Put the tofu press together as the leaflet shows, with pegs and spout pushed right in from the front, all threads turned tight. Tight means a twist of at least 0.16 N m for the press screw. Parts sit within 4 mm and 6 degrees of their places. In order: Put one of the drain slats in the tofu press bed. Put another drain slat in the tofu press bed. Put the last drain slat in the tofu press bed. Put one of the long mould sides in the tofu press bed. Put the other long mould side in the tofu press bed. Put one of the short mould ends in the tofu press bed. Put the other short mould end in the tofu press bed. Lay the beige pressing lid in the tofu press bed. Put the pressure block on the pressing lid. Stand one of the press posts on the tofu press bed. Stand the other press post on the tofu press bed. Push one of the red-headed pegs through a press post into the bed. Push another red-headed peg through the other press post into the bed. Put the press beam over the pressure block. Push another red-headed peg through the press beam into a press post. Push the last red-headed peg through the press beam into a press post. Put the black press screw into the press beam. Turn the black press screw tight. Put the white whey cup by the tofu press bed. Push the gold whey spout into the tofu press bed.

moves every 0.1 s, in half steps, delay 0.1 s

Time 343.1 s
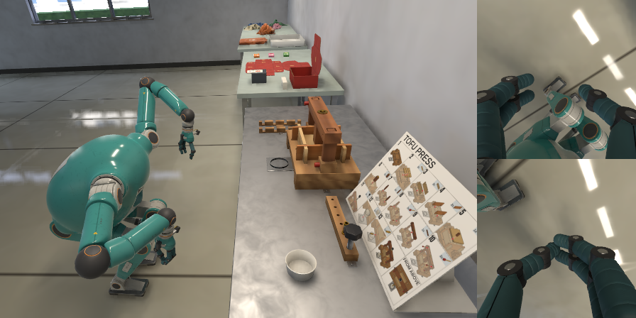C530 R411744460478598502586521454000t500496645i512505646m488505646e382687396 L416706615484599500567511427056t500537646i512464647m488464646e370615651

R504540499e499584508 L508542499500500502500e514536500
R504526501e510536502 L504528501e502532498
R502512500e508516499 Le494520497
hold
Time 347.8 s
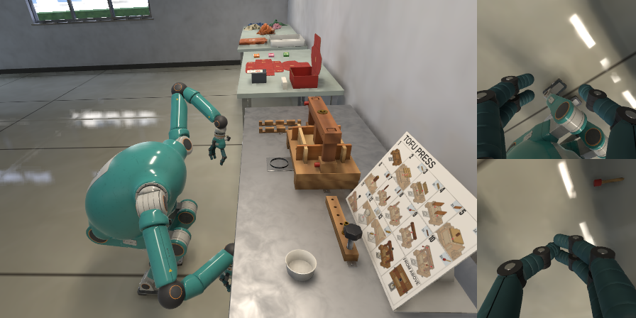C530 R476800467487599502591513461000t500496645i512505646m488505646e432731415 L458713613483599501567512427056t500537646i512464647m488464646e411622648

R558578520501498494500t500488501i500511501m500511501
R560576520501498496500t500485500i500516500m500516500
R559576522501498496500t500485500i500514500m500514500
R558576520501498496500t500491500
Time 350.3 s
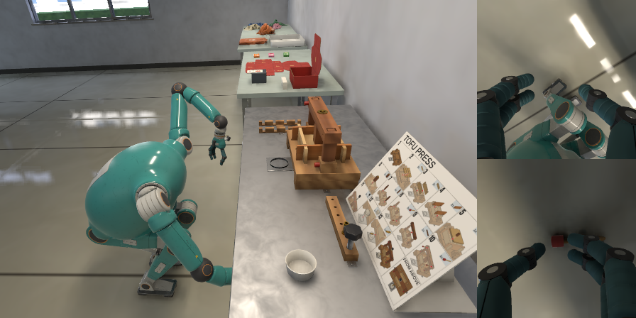C530 R503845476491600503594509468027t500477645i512522646m488522646e451745451 L458713613483599501567512427056t500537646i512464647m488464646e411622648

R500510498
R500510498
R500512500
R500512502
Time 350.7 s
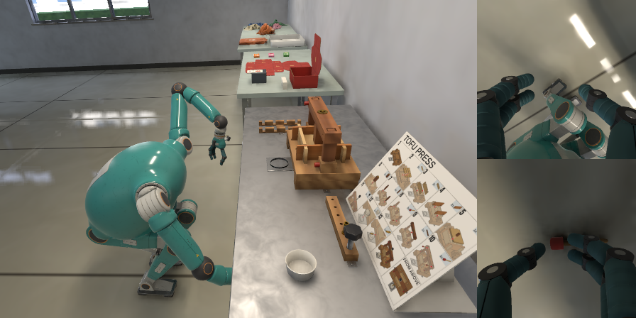C530 R502848476491600503595509469027t500477645i512522646m488522646e451745453 L458713613483599501567512427056t500537646i512464647m488464646e411622648

R500512502
R500512500
R500512498
R502510500
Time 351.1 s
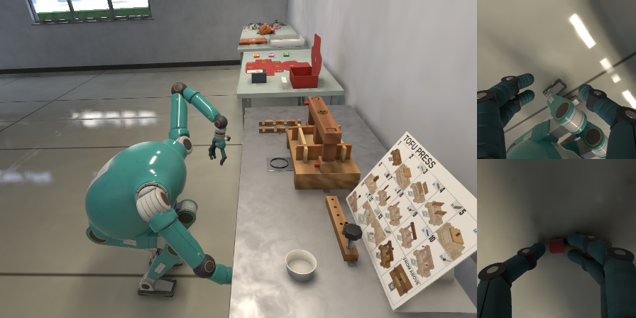C530 R502851476491600503595509469027t500477645i512522646m488522646e453745456 L458713613483599501567512427056t500537646i512464647m488464646e411622648

R498500500
Ri500502501m500502501
Rm500502501
hold
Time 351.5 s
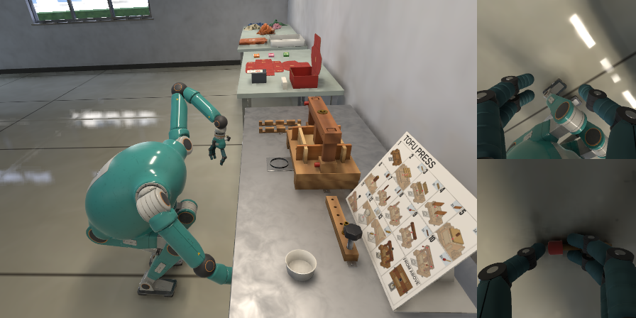C530 R502851476491600503595509469027t500477645i512522646m488521646e452745455 L458713613483599501567512427056t500537646i512464647m488464646e411622648

hold
Rm500502501
R500500500t500504500i500496500m500497501
Rt500505500i500495500m500496500
Rt500505500i500495500m500495500
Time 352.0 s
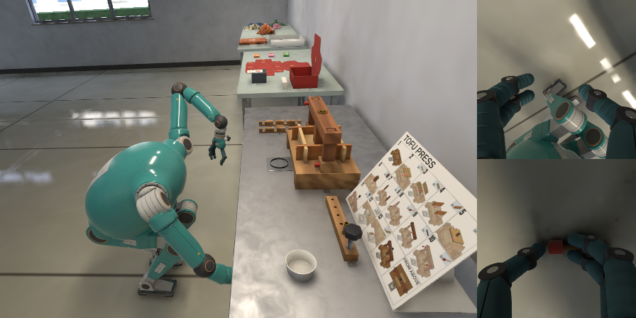C530 R502850476491600503595509469024t500479645i512520647m488521647e452745455 L458713613483599501567512427056t500537646i512464647m488464646e411622648

Rt500505500i500495500m500494500
Rt500505500i500495500m500495500
Rt500505500i500495500m500494500
Rt500501499i500499499m500498499
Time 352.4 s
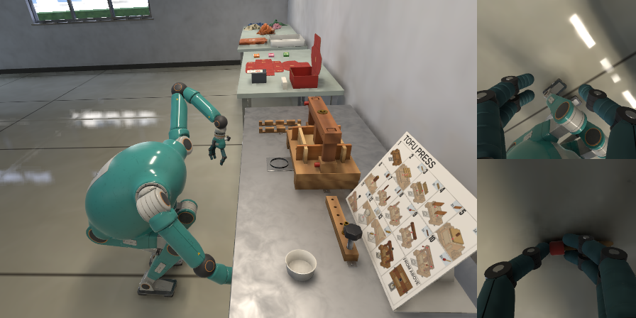C530 R502850476491600503595509469015t500484646i512515647m488516647e452745455 L458713613483599501567512427056t500537646i512464647m488464646e411622648

Rt500504498i500497498m500496498
Rt500508496i500495497m500494497
Rt500509496i500494498m500493497
hold
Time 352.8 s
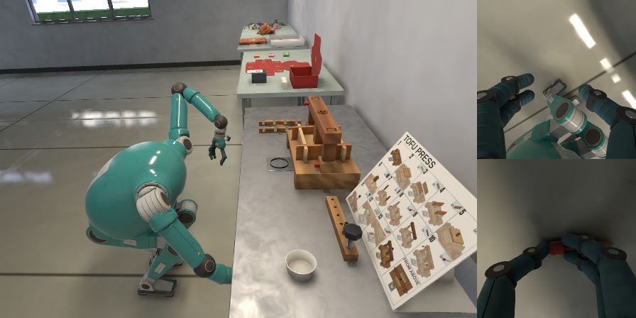C530 R502851476491600503595509469013t500484645i512514646m488515647e452745455 L458713613483599501567512427056t500537646i512464647m488464646e411622648

Rt500508497
hold
hold
R500494500
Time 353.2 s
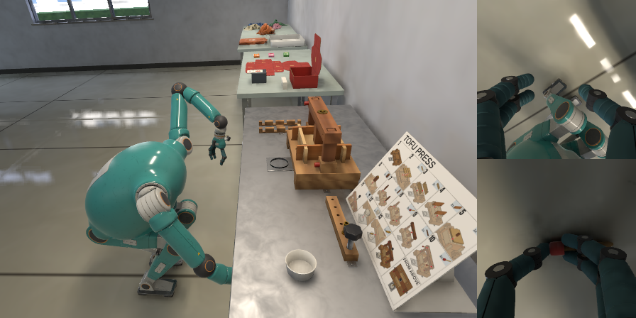C530 R502851476491600503595509469013t500485645i512514646m488515646e452745455 L458713613483599501567512427056t500537646i512464647m488464646e411622648

R500486500
R500478500
R500470500
R500462500
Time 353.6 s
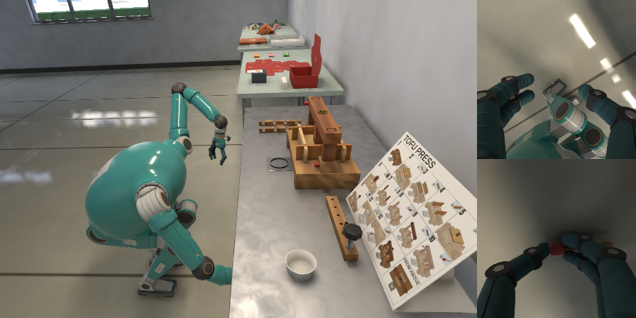C530 R502846476491600503595509469013t500485645i512514646m488515646e450745451 L458713613483599500567512427056t500537646i512464647m488464646e411622648

R500460498
R498476498
R498492500
hold
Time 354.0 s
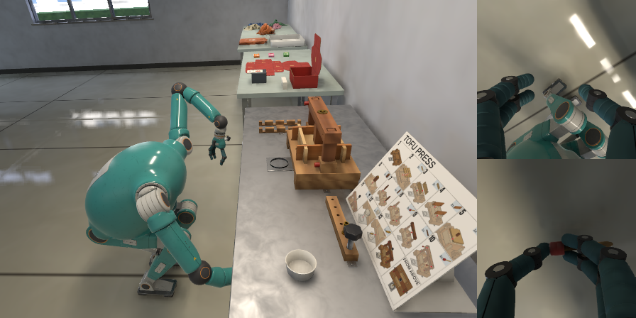C530 R502841476491600503595509469013t500485645i512514646m488515646e449745446 L458713613483599500567512427056t500537646i512464647m488464646e411622648

hold
R487486494500498500500
R472470485500496498500
R453454476500492498500
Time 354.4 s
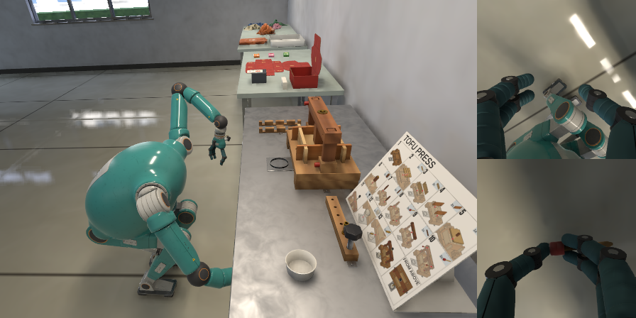C530 R499837474492600503595508470013t500485645i512514646m488515646e446744441 L458713613483599500567512427056t500537646i512464647m488464646e411622648

R440442472500492498500
R432434468498490498500
R430434468498490498500e448464420
R430436468500490498500
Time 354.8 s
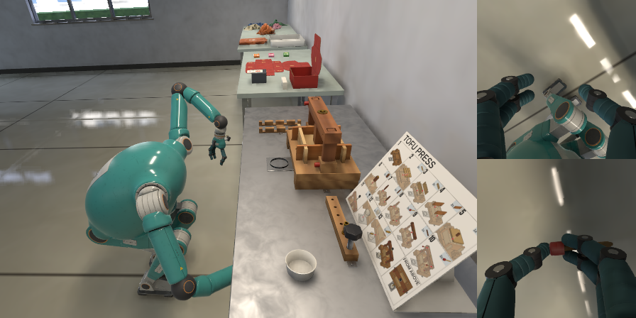C530 R485824468495600501597506477013t500485645i512514646m488515646e433739423 L458713613483599500567512427056t500537646i512464647m488464646e412622648

R433436466500490498500
R431436466500490498500
R428440468500488498500
R428440468498488498500
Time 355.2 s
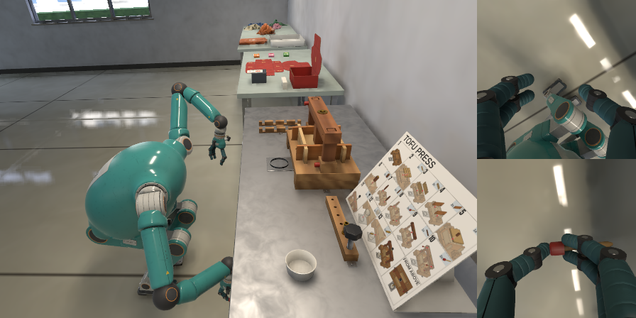C530 R470810460497600501599503484013t500485645i512514646m488515646e422728409 L458713613483599500567512427056t500537646i512464647m488464646e412622648

R429440466498488498500
R431444466500488498500
R432448468500488498500e469410452
R443458474498490498500
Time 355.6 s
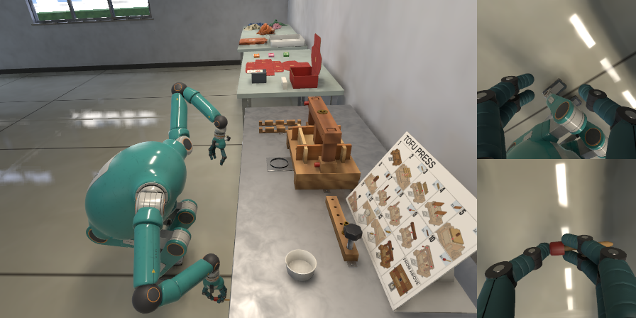C530 R455797453499600501600501493013t500485645i512514646m488515646e413710397 L458713613483599500567512427056t500537646i512464647m488464646e412622648

R461470481498494498500
R479484490
hold
R500500500
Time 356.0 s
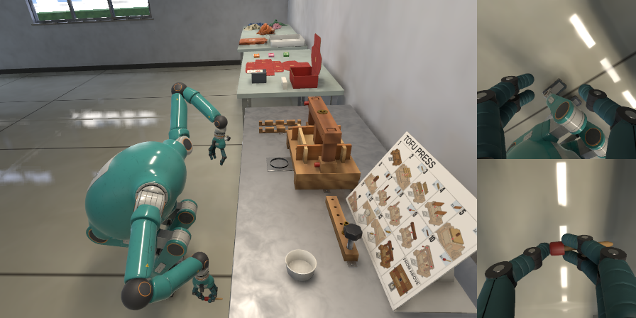C530 R449793450500600500600500496013t500485645i512514646m488515646e411702394 L458713613483599500567512427056t500537646i512464647m488464646e411622648

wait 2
R500498500 L500498500
R500492500e496494499 L500492500e498494500
R500484500e494488501 L500484500e498488502
R500478500e492484501 L500478500e498484502
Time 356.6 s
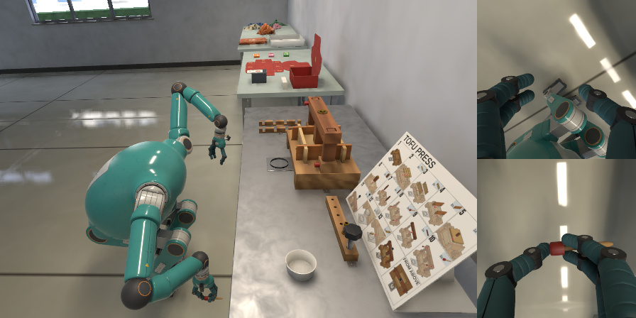C530 R449791450500600500600500496013t500485645i512514646m488515646e411701394 L458711613483599501567512427056t500537646i512464647m488464646e411620648

R500472500e492480501 L500472500e497480504
R500466500e492472501 L498466500e497474506
R500458500e492466501 L498458500e495468505
R502454500e490462500 L500452500e493466505
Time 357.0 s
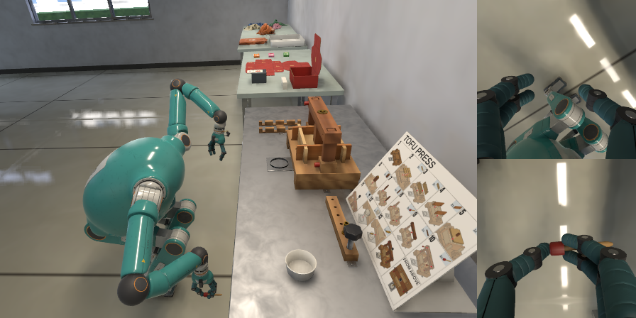C530 R449783450500600500600500496013t500485645i512514646m488515646e409695394 L457704613483599500567512427056t500537646i512464647m488464646e410615649

R502450500e490460500 L500450500e493466505
R500454500e490462500 L500454500e495466507
R500460500500498500500e489466502 L500460500500500498500e499466508
R502462500e489468504 L500462500e501464508
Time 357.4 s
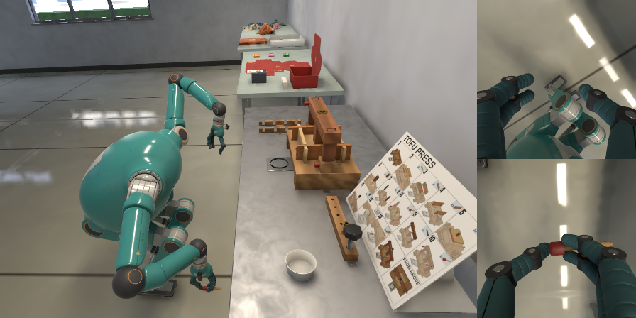C530 R450773450501600500600499496013t500485645i512514646m488515646e407686395 L457693612484599501567511427056t500537646i512464647m488464646e409607651

R500460500500500498500e489468504 L500462500e505464509
R500460500e489466504 L500460500e505464509
R500460500e489466504 L500458500e503464509
R500462500e491468505 L500462500e503466509
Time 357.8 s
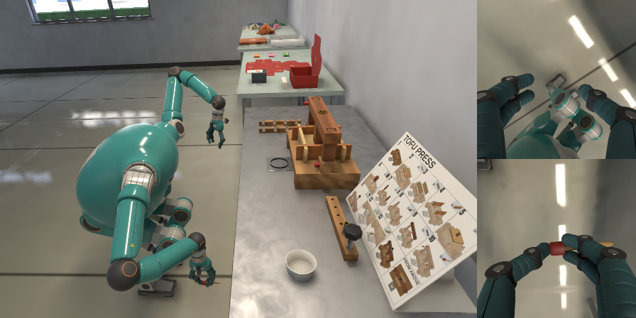C530 R450763450501600500600499496013t500485645i512514646m488515646e405679396 L457684613484599501567511427056t500537646i512464647m488464646e410599652

R500464498e491468505 L500464500e503468509
R502460498e493466505 L500460500e503468509
R500458500e493466505 L500460500e503466509
R500462500e491468505 L500462500e503468509
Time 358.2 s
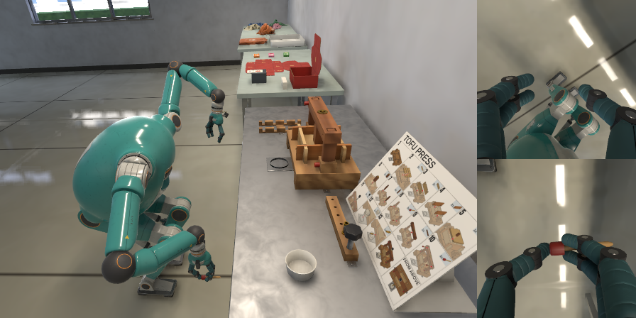C530 R450755450501600500600499497013t500485645i512514646m488515646e403671396 L457675612484599501567511427056t500537646i512464647m488464646e410592654

R500464500e493468505 L500464500e503470509
R500462500e493468505 L500462500e503470509
R500462500e493468505 L500462500e503470509
R500462500e493466505 L502462500e503472509
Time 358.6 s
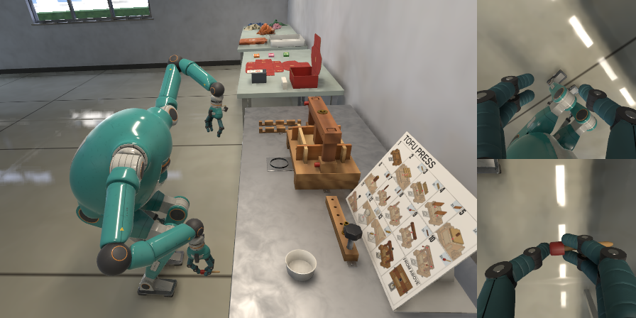C530 R450746450501600500600499497013t500485645i512514646m488515646e401664397 L457667612484599501567511426056t500537646i512464647m488464646e411585656

R502462500e495468503 L502464500e503474509
R500462500e495468503 L500464500e501474508
R500466500e495468503 L500466500e503476509
R500466500e495468503 L500464500e503476509
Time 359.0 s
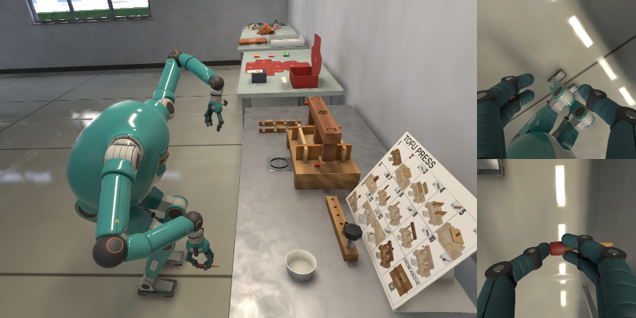C530 R450738450501600500600499497013t500485645i512514646m488515646e400657398 L457659613484599501567511426056t500537646i512464647m488464646e412580658

R500460500e495466503 L500460500e501474508
R500460500e495466503 L500460500e501474506
R500462500e495466503 L500462500e503474507
R500460500e495464503 L500460500e503476509
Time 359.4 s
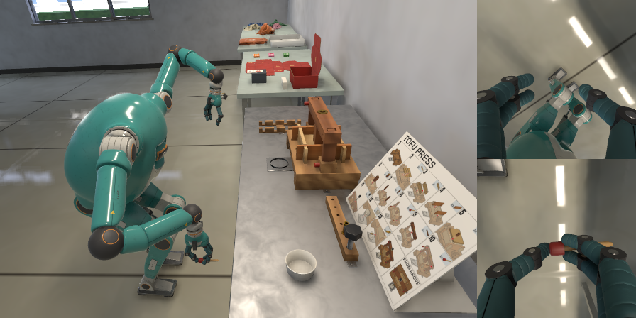C530 R450730450501600500600499497013t500485645i512514646m488515646e399649399 L457650613484599501567511427056t500537646i512464647m488464646e412574659

R500456500e496462501 L502456500e501474508
R500460500e498464502 L502460500e501474506
R500460500e498466502 L500462500e501474504
R500462500e498468502 L500462500e499472504
